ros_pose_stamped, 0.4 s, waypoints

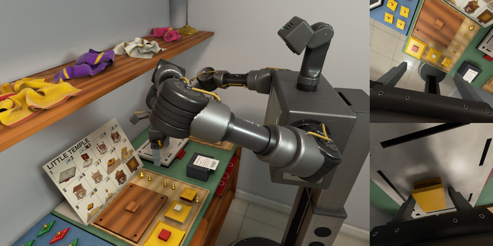R 664 -318 47, 10 37 -93, -97 25 0, 76. L 506 149 355, 0 0 -100, 0 -100 0, 110. Base. Camera 295 819 884, 16 -84 -51, -98 -19 0
right_pose: {position: {x: 0.6636, y: -0.3179, z: 0.0470}, orientation: {x: -0.601, y: 0.776, z: 0.117, w: 0.153}}
right_gripper: {position: 0.0764}
left_pose: {position: {x: 0.5059, y: 0.1487, z: 0.3547}, orientation: {x: -1.000, y: 0.000, z: 0.000, w: 0.000}}
left_gripper: {position: 0.1100}
base: {forward: 0.0000, left: 0.0000, turn_left: 0.000}

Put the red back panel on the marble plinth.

right_pose: {position: {x: 0.6518, y: -0.3515, z: 0.1015}, orientation: {x: -0.600, y: 0.775, z: 0.120, w: 0.157}}
left_pose: {position: {x: 0.5060, y: 0.1487, z: 0.3546}, orientation: {x: -1.000, y: 0.000, z: 0.000, w: 0.000}}
base: {forward: 0.0001, left: 0.0000, turn_left: 0.000}
